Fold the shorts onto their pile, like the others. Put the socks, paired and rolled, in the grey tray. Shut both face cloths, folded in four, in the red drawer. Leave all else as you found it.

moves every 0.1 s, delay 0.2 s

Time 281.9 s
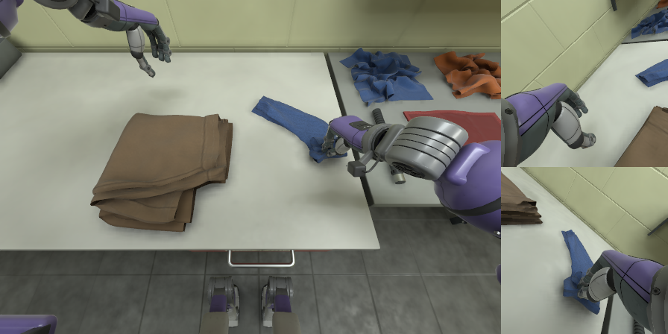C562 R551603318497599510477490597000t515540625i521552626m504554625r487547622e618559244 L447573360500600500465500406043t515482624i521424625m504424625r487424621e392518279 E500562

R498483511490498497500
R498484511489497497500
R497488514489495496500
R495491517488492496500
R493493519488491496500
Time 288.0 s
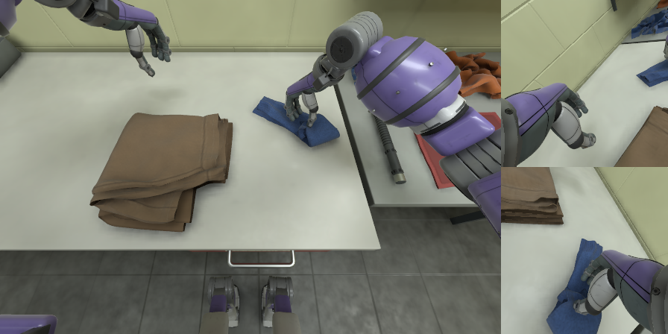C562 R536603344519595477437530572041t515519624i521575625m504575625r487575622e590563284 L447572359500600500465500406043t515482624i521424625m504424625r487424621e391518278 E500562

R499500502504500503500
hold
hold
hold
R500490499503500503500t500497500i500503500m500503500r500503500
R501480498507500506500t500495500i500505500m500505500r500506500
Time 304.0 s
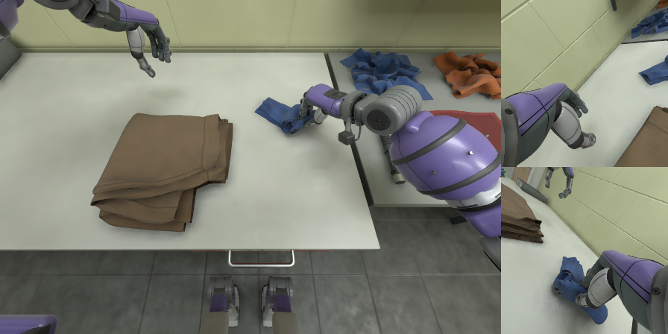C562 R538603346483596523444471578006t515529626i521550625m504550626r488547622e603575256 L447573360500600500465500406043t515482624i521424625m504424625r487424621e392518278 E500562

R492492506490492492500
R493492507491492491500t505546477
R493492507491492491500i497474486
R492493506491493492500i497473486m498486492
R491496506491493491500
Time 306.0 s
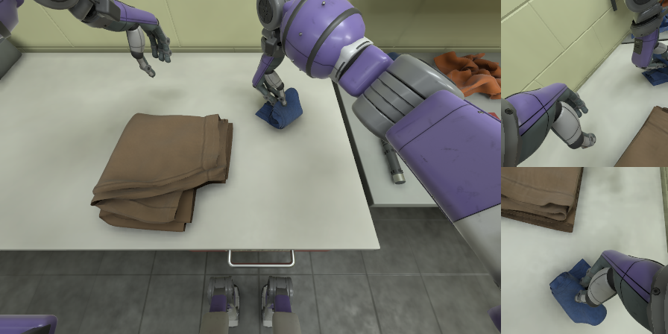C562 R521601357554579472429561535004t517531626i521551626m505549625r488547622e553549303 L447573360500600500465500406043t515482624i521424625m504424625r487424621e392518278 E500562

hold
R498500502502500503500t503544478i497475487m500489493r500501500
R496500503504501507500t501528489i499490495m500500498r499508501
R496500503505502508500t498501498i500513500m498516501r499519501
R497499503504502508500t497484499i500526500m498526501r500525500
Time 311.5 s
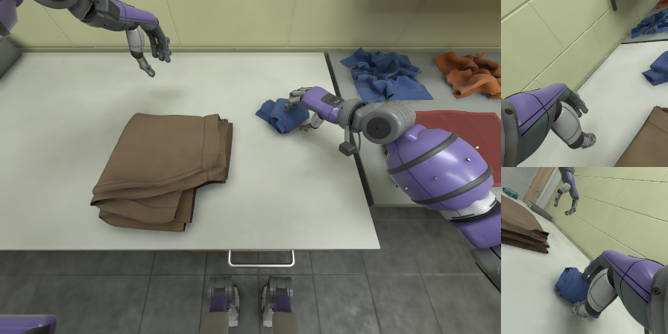C562 R533604345470589534441454567051t515514625i521579626m504580626r487581622e602579251 L447572360500600500465500406043t515482624i521424625m504424625r487424621e391518278 E500562

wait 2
Rt500504500i500496500m500495500r500496500
R500501501t500505500i500494500m500494500r500495500
R499501502t500505500i500494500m500494500r500495500
R498500502t499505500i500494500m500494500r500495500
R499500501499500499500t499505500i500493500m500494500r500495500
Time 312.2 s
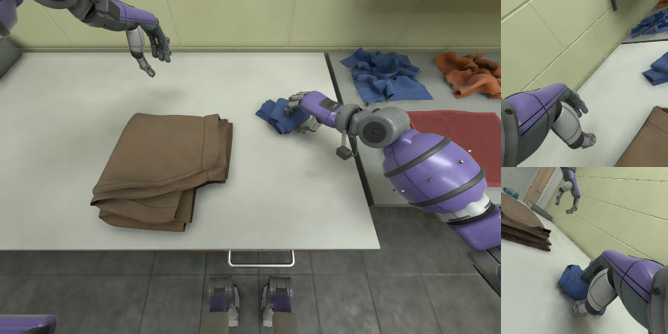C562 R533606345469588535441453566043t516517625i521575626m504575626r487577622e601580250 L447572360500600500465500406043t515482624i521424625m504424625r487424621e391518278 E500562

R499500501t500505500i500493500m500494500r500495500
R499500501t500505499i500493499m500494499r500495500
R499501501t500506499i500493499m500494499r500495500
R498501501499500499500t500505500i500493500m500494500r500495500
R498501501i500495500m500495500r500495500
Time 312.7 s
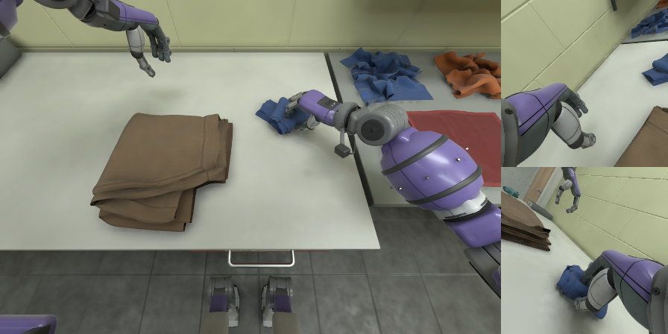C562 R532606346470589534441454566027t515524624i521566626m504567625r487569622e600580251 L447572360500600500465500406043t515482624i521424625m504424625r487424621e392518278 E500562

R499501501t500504500i500494500m500495500r500495500
R499501501t500505500i500493500m500494500r500495500
R499501502499500500500t500506500m500494500r500495500
R499501502499500499500t500506499i500492499m500494499r500495500
Rt500508499i500491498m500493499r500495500
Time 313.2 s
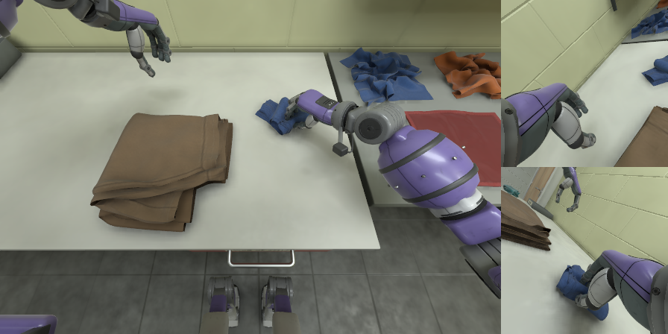C562 R531606346470590533440455567015t515529625i521559627m504559626r487561622e599580252 L447572360500600500465500406043t515482624i521424625m504424625r487424621e391518279 E500562

R499501501499500499500t500504499i499491498m500493499r500494500
R499502501t500503499i499496499m500493499r500494500
R499502501m501492499r500494500
Rt500506499i500496499m501497499r500493500
R500501500499500499500t502521494i499488495m501494496
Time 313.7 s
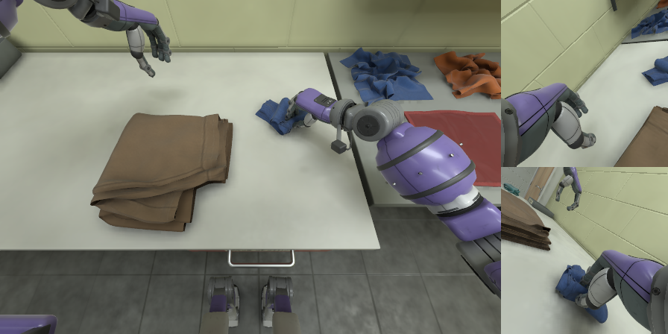C562 R531606347471590532440457567011t515528625i521555627m503554627r487553622e599580253 L447572360500600500465500406043t515482624i521424625m504424625r487424621e392518279 E500562

R499495501495500496500t504536486i498479491m501489493
R498487501492499493500t505544478i497474487m501486492
R498483501491499492500
R498482502490499492500i497474487
R497484503490498491500t505542478m499485492
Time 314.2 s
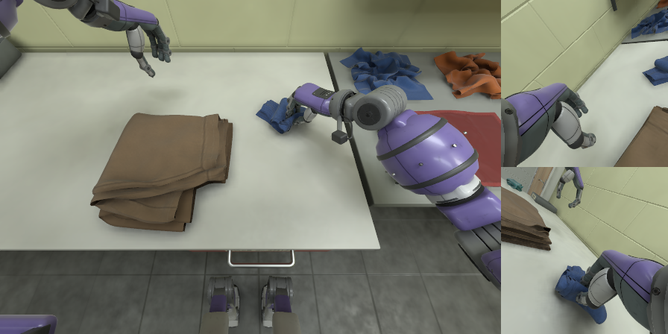C562 R531603347478594525437467570006t515532625i522553626m505553626r487548623e598579257 L447573360500600500465500406043t515482624i521424625m504424625r487424621e392518278 E500562

R495486505491498491500t505543478i497474487
R494487506491498490500i497474487
R494488506490498490500i497474487
R494489506490497491500
R493490506491497491500i497474487
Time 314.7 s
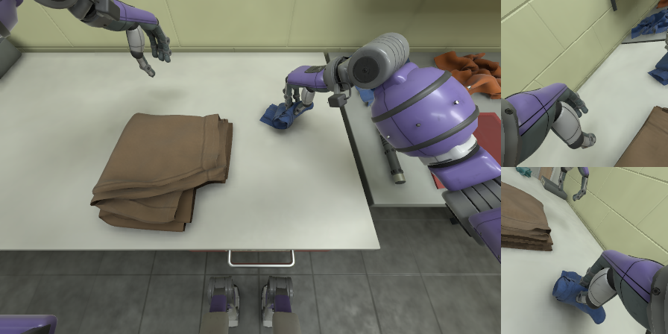C562 R529595348494600507431491572006t515531625i521552626m507553626r487548623e594573272 L447572360500600500465500406043t515482624i521424625m504424625r487424621e392518278 E500562

R491494508491497490500m499485493
R490498510491497490500t506544478
R489500510491497490500
R488501510491497491500t506546477i497474486m504486493
R488501510492497490500m504486493
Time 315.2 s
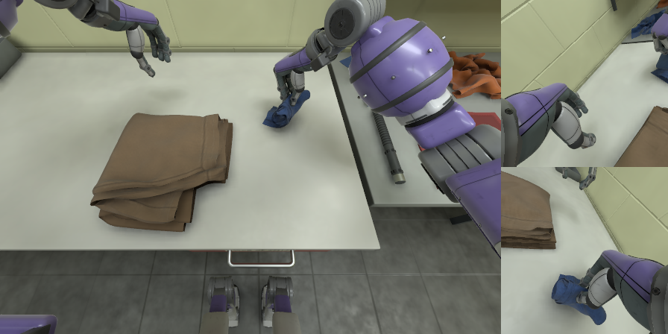C562 R525592352511599489428516567005t514531625i521550626m501550626r487548622e584565287 L447572360500600500465500406043t515482624i521424625m504424625r487424621e392518278 E500562

R489502510492497490500
R490506510492497490500
R489511510491498489500
R489513509491498489500
R489513509492497489500
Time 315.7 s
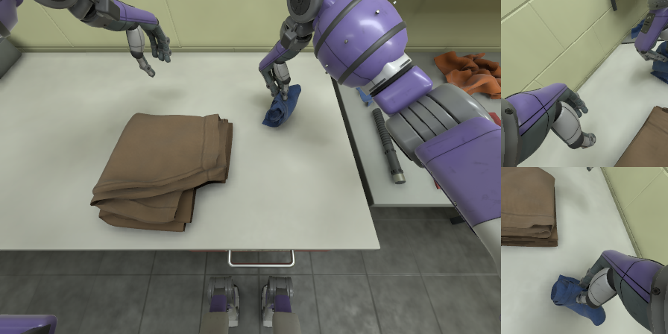C562 R520594357530592475429539559005t514530625i521550625m503550626r487548622e569557298 L447572360500600500465500406043t515482624i521424625m504424625r487424621e391518279 E500562

R490514509492497489500
R491513508492498489500
R495508505496499493500
hold
hold
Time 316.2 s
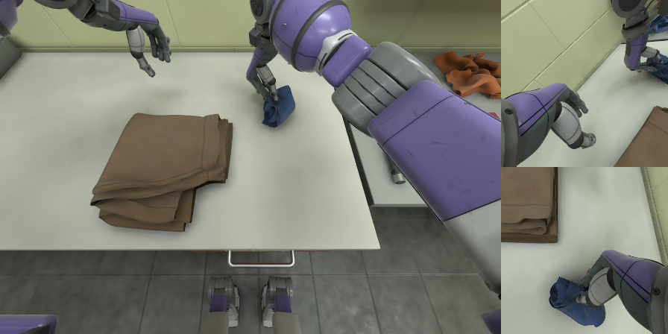C562 R516600361548579462437561548004t514531625i521550625m503550626r487548622e545547304 L447572360500600500465500406043t515482624i521424625m504424625r487424621e392518278 E500562

hold
hold
hold
hold
hold
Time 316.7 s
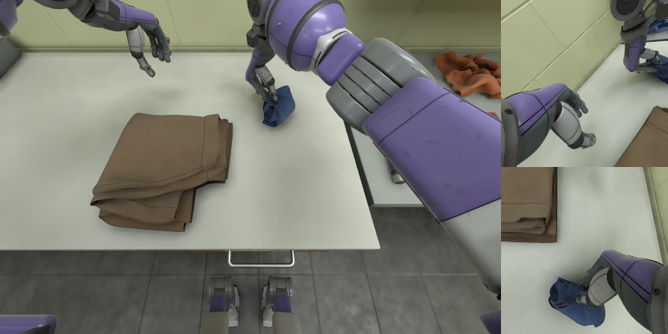C562 R516601361549579463437561548004t514531625i521550625m503550626r487548622e543546304 L447572360500600500465500406043t515482624i521424625m504424625r487424621e392518278 E500562

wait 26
R498500502502500503500t505542480i497479489m502490494r500502500
R496501503504500506500t503522492i500498498m501505499r500512501
R496501503505499507500t501496499i500520501m500522501r499523502
R497500503505499507500t500484500i500522500m501524500r500529501
R496501503505500508500t500478500i498524498m501519498r501519499
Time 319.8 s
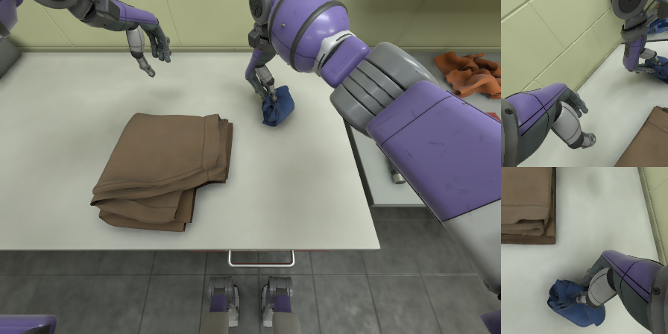C562 R515601362545582465435557550005t515531625i522551626m503552626r487551622e545547304 L447572360500600500465500406043t515482624i521424625m504424625r487424621e392518279 E500562

R496501503506500508500i499515499m501511499r501509498
R496501503506500508500t500495499i499506499m500504499
R496500504506500507500t500501500m500501500r500501499
R496501503505500507500i500498500
R496501503505500508500
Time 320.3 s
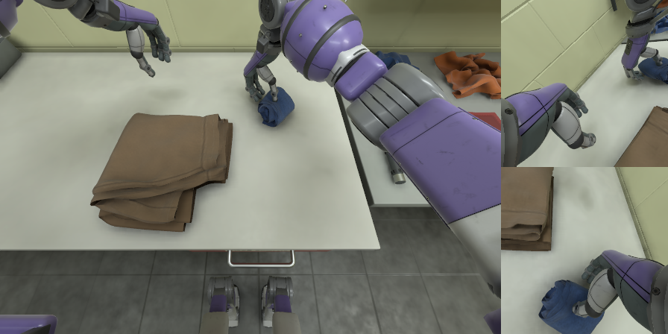C562 R512602364533591475427541555050t515514624i521579625m504578625r487578622e553553302 L447572360500600500465500406043t515482624i521424625m504424625r487424621e391518278 E500562

R496502503505500508500
R496501504506499508500
R496501503506499507500
R496501503505500507500
hold
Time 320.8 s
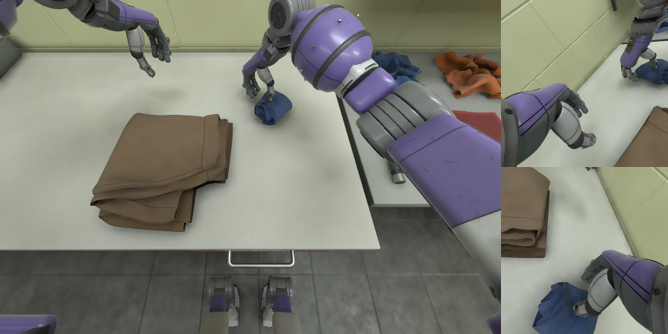C562 R509602366520597485422525558047t515516624i521577625m504578625r487578622e558558300 L447572360500600500465500406043t515482624i521424625m504424625r487424621e391518278 E500562

hold
hold
R500488500503500503500t500496500i500505500m500504500r500504500
R500477500505501507500t500492500i500508500m500508500r500508500e516499498
R500472500506501508500
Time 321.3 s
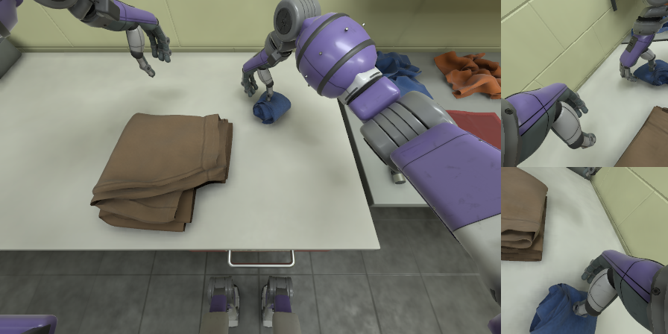C562 R508603367514598489421518559047t515516624i521577625m504578625r487578622e560560298 L447572360500600500465500406043t515482624i521424625m504424625r487424621e391518278 E500562

R501474500505501507500t500498500i500501500m500501500r500501500
R506481497504501505500t500496500i500504500m500504500r500504500
R511488494502501504500t500491500i500509500m500509500r500509500
R515491493502501503500t500489500i500512500m500512500r500512500
R515492492502500503500
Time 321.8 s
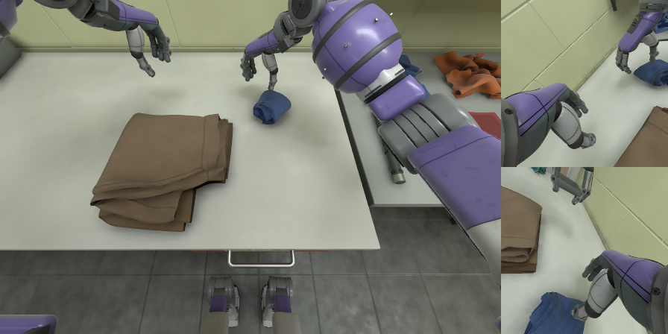C562 R508590367502600499421503561061t515509624i521584625m504584625r487585622e568560296 L447572360500600500465500406043t515482624i521424625m504424625r487424621e392518278 E500562

R514492492502500503500t500496500
R514491493502501503500
R514492493501501503500
R514492493501500502500
R509495495501500501500
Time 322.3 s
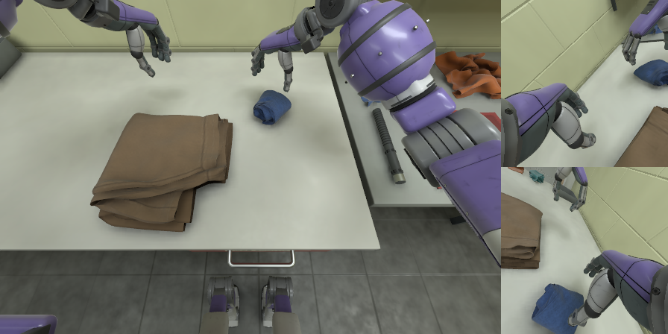C562 R516585363496600503422495562084t515498624i521596625m504596625r487597622e578563291 L447572360500600500465500406043t515482624i521424625m504424625r487424621e391518278 E500562

hold
hold
hold
R498505497501499502500t500494500i500505500m500506500r500505500
R497509494503498504500t500490498i500509499m500510500r500508500
